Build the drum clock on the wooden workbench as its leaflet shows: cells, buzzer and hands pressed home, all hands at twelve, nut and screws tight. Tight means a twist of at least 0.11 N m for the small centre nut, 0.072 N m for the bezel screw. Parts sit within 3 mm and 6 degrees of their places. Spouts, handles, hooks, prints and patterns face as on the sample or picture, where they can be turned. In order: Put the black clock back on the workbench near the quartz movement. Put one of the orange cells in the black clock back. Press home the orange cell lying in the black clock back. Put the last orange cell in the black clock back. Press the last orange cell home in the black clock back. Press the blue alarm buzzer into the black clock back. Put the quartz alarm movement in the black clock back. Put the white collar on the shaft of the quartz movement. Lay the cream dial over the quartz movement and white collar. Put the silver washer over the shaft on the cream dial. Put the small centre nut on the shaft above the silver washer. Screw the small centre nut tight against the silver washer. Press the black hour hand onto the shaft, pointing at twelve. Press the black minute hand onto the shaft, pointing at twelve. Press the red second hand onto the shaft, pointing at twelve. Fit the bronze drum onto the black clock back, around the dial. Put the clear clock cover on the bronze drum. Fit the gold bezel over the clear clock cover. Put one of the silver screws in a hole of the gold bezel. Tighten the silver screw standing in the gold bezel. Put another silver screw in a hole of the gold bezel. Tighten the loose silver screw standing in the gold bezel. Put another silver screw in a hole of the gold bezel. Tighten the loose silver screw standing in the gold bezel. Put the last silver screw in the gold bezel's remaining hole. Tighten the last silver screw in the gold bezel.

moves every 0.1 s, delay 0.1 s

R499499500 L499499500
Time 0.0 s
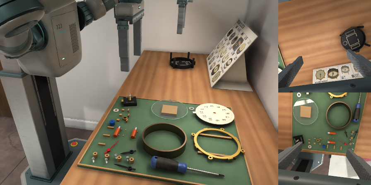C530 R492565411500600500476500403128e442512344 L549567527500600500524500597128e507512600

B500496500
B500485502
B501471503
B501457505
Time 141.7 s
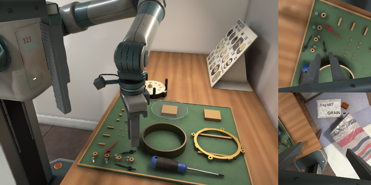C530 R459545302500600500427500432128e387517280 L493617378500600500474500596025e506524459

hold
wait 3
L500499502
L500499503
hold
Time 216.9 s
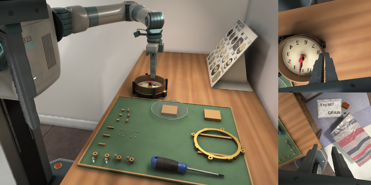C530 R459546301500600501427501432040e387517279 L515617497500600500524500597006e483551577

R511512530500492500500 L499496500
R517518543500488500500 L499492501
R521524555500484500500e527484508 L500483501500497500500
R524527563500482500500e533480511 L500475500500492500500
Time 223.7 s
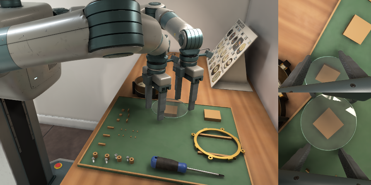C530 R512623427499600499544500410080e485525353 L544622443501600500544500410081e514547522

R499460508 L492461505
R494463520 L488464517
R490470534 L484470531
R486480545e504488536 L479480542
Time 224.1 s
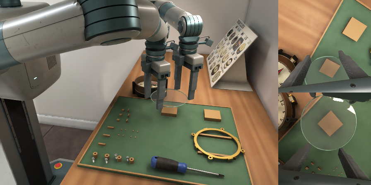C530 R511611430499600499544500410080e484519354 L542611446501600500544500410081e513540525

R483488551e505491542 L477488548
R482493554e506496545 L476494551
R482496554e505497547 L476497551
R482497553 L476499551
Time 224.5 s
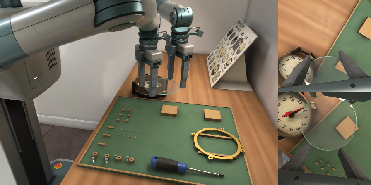C530 R505608446499600499544500410081e485515366 L537607462501600500544499410081e508538540

R482499553 L475500550
R482500551 L476501548
R483503548 L477503545
R486507540 L480507537
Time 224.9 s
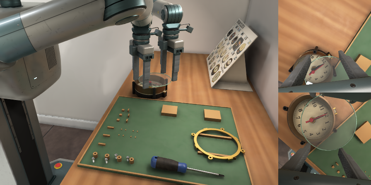C530 R499608463499600499544500410081e486515382 L530607478501600499544499410081e500539556

R490510531 L484511529
R494510520 L488512517
R498509510 L492511508
R500506504
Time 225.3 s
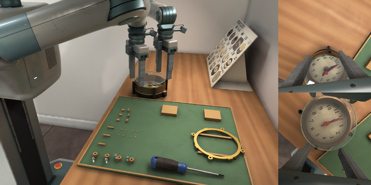C530 R495612472499600499544500410081e486518392 L526611488501600499544499410081e493542566

hold
R502500501
hold
hold
hold
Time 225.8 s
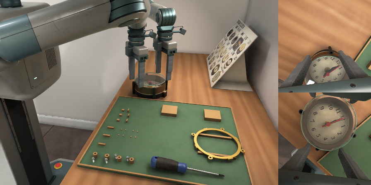C530 R494613473499600499544500410081e487519393 L526612488501600500544499410081e492543566

R503500500 L497501498
R503502500 L497503498
R503503501 L497505498e502499497
R503504501 L497505498e502499497
R502504501 L496505498e502500497
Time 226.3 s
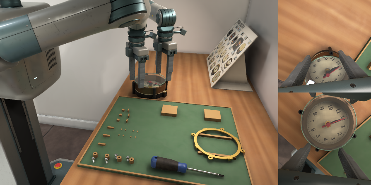C530 R495614473499600499544500410081e487520393 L526613489501600500544500410081e492543566

R502504500 L496504498e502502497
Le501504499
Re500502503 L496502498
hold
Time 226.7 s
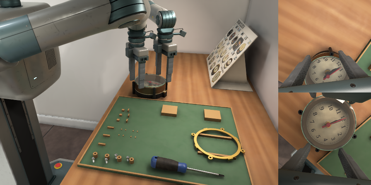C530 R495614473499600499544500410081e487520393 L526614489501600500544500410081e492543566

hold
hold
R502505499 L496502497
L495502496
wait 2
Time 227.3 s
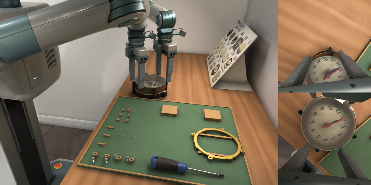C530 R495614473499600500544500410081e487519393 L526614489501600500544500410081e493543566

R501505499
hold
hold
R501505498 L495502496
L495502495
R501505497
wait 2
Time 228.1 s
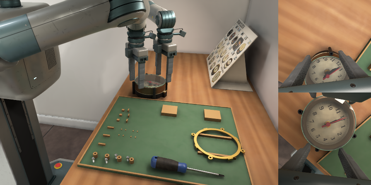C530 R495614473500600500544500410081e487519393 L526614488501600500544500410081e493543566

R500505499500500500511 L496502497500500502511
L497502498
R498505498 L499502499
L502499501
R495497498 L501498502
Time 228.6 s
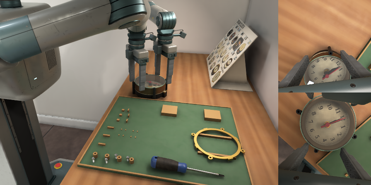C530 R495616473499600500544500410092e487520393 L526615488499600500543500410092e493543565

R494497498 L502497502
R494496497 L503496502
R495494497 L503493501
R496490498 L502489500
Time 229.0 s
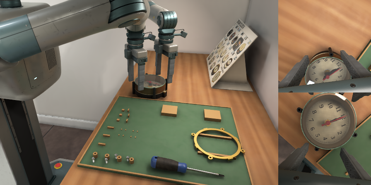C530 R494615472500600500544500410092e487519392 L527615488499600500544500410092e493543566

R497485499 L500486500
R498473500500502500500 L499484500
R499458499500504500500 L499484500
R499441499500508500500e488467496 L499484499
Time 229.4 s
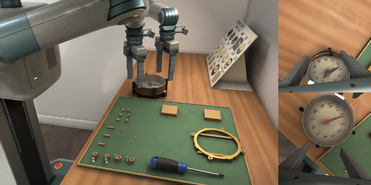C530 R493610472500600500543500410092e485515391 L528611489499600500544500410092e493541566

R499429499500511500500 L499484498
R499421500500513500500 L501484494500501500500
R499419500500513500500 L504485487500503500500
R499418500500513500500e478460500 L511488471500506500500
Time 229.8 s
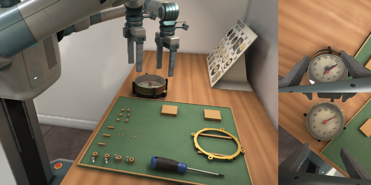C530 R493590472500600500534500406092e481505390 L528606488499600500543500410092e493539565

R498418498500513500500 L517491454500508500500
R497420491500513500500 L523494439500511499500
R495426482500513500500 L526496430500512499500
R491440465500513500500e479470472 L528498426500513499500e534496430
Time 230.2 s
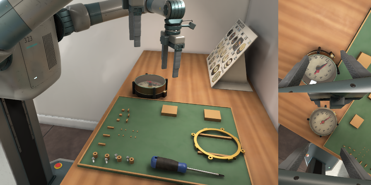C530 R493564472500600500519500402092e474491389 L533603477499600500536500407092e500537554

R488456449500512500500e480474456 L529498425500513499500
R485473434500512500500e481480440 L529499425500514499500
R483486425500513500500e482488430 L529499424499514499500
R482495421499513500500e480494426 L529499425499514499500
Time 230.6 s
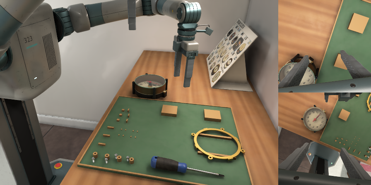C530 R490547458500600500505500400092e467482376 L543603453499600500522501402092e511536531

R482498420499513500500e477498425 L529500425499513499500
R482500419499513501500e474501426 L529500426499513499500
R482500419500514501500e470504426 L529502426500513499500
R481500419500514501500e467507427 L527510430500513499500
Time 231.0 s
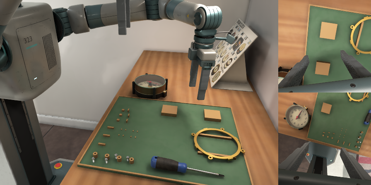C530 R485546432501600500490500400092e459479351 L553603428498600500507500400092e516537505

R481499419500513500500e464511430 L524520438500513499500
R482499419499513500500e461515433 L517531454499511499500
R482499420499513500500e458518436 L512537470499509498500
R482499422499513501500e456520439 L506534485499506498500
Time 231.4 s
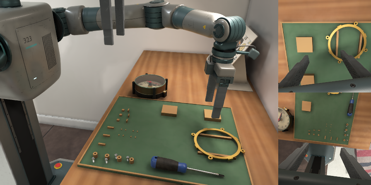C530 R479546402500600501473501404092e443483322 L561610406498600500491500400092e514543475

R482499422499513501500e454523442 L503525495
R482499422499514501500e453526445 L501514499
R482499421499514500500e452529449
R482499421499514500500e452532453 L499502502
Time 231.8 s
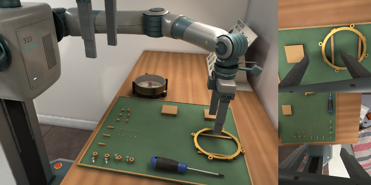C530 R475546379500600501461501408092e431489307 L563618403499600500487500401092e514547473

R483499420499513500500e452534458 L499500502
R483499420499513500500e453535463
R483498421499513500500e455536467
R483498421499513500500e457535472
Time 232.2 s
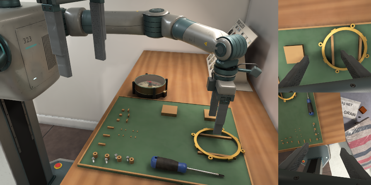C530 R469546353500600501447501415092e414500291 L563618403500600500487500401092e514547473

R483498421499514501500e460534476
R483498421498514501500e463533480
R484499423498513500500e467530484
R485499430498511500500e469521489
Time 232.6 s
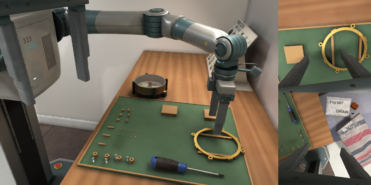C530 R464546327500600501435501424092e399512282 L563618403500600500487500401092e514547474

R487499441499510500500e472511494
R490498456e479502498
R493498471e486499500
R497497484
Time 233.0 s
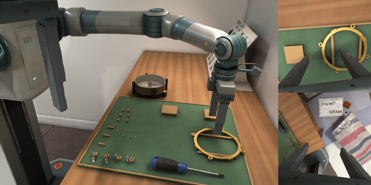C530 R460546306500600501426501432092e389517279 L563618403500600500487500401092e514547474

hold
hold
L499499501
hold
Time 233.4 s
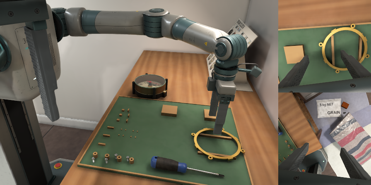C530 R459546302500600500426500433092e387517279 L563618403499600500487500401092e514547474

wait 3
R499498503 L499499503
hold
R500498503
hold
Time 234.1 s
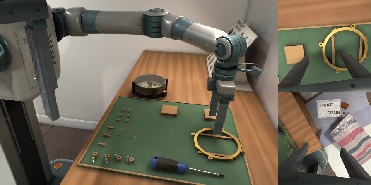C530 R459545302500600500426500433092e387517279 L563618403500600500487500401092e514547474

R499499502 L499499501
hold
hold
L499499501500500500460
L499499501500500500460
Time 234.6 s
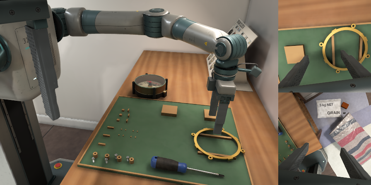C530 R459546302500600500426500433092e387517279 L563618403500600500487500401087e514547474

L499499501500500500460
L499499502500500500464
hold
L499499502
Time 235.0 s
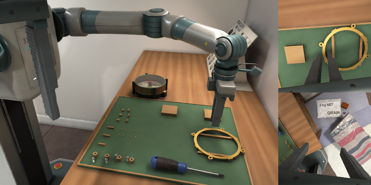C530 R459545302500600500426500433092e387517279 L563618403499600500487500401016e514547474

L499500501
L500503501
L500507501
L500511502
L500513502
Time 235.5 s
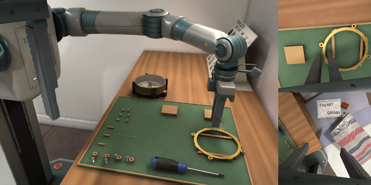C530 R459545302500600500426500433092e387517279 L563619403499600500487500401016e514548474

L500512502
L500509502
L499507501
L499505501
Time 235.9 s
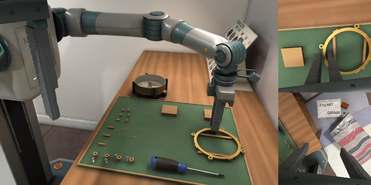C530 R459545302500600500426500433092e387517279 L563624404499600500487500401016e514550473

hold
hold
hold
hold
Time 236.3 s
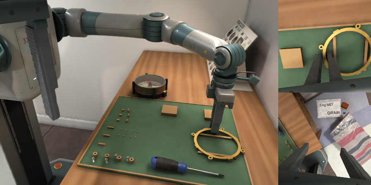C530 R459545302500600500426500433092e387517279 L563625404499600500487500401016e514551473

L499499501500500500484
hold
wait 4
L499497502
L499492502
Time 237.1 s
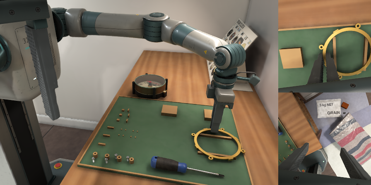C530 R459545302500600500426500433092e387517279 L563625403499600500487500401008e514551473

L499482502
L498467501500501500500
L497454505500504500500
L493448515500508500500
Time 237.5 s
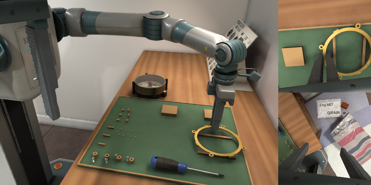C530 R459546302500600500426500433092e387517279 L563621404499600500487500401008e514549474

L486452530500513500500
L478464548499516500500
L472477564500518500500
L468489573500519501500
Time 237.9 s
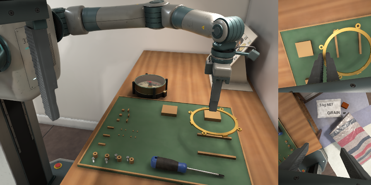C530 R459546302500600500426500433092e387517279 L560605411500600500475500403008e516539484

L466495577500519501500
L465498577500520502500
L464499577500520502500
L464500577500520501500
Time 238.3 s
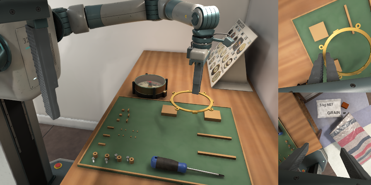C530 R459545302500600500426500433092e387517279 L550603434501600500455500411008e515538513

L464500578500520501500
L465500578500520501500e472503576
L465501578501520501500e468504573
L465502577501519501500e464505570
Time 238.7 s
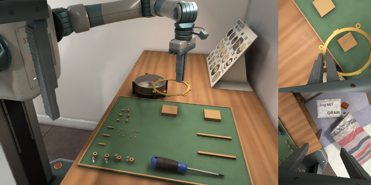C530 R459545302500600500426500433092e387517279 L539603459501600499436500423008e508539539

L467505573501519501500e462508565
L471511564500517501500e463509556
L478516549500513501500e470511542
L485518531500508501500e481513526
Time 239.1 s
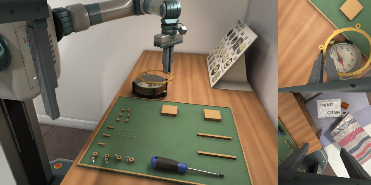C530 R459545302500600500426500433092e387517279 L528604482501600500421500439008e496540562

L492516516e491510512
hold
hold
hold
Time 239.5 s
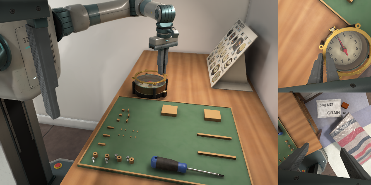C530 R459545302500600500426500433092e387517279 L525610490499600500417499444008e491544568

hold
R499499501 L499502499501500499500
L498505498501501497500
L498505498501501497500
L498503499501501497500
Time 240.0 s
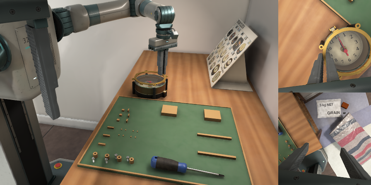C530 R459545302500600500426500433092e387517279 L524610490501600501417501444008e491544568

L498502500500500498500
L499503500
L500502501
L501501501
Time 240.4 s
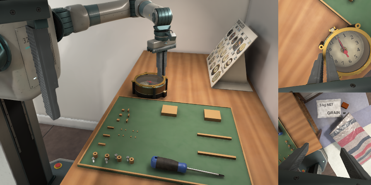C530 R459545302500600500426500433092e387517279 L524612490503600501417503445008e491544568

L502500501
L501501501500500501500
L501502501
L500502501500500502500
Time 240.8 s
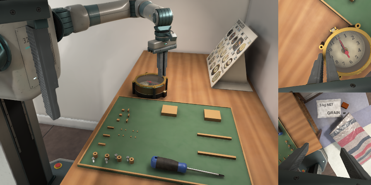C530 R459545302500600500426500433092e387517279 L525612490503600501417503445008e491545568

L499502501
L499502501500500502500
hold
L499501502
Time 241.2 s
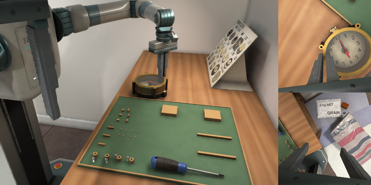C530 R459546302500600500426500433092e387517279 L525613490501600501417501445008e491545568

hold
hold
hold
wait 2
L499500502500500500510
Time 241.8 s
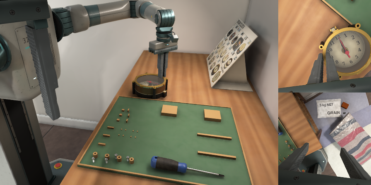C530 R459546302500600500426500433092e387517279 L525613490500600501417500445008e491545568

L499500502500500500505
hold
hold
L499496500
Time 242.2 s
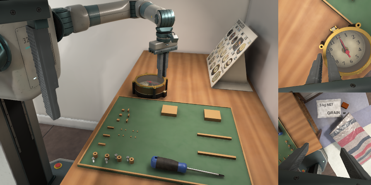C530 R459546302500600500426500433092e387517279 L525614490500600501417500445013e491545568

L499492500
L497484496500501500500
L494475490500503500500
L486472475499505500500
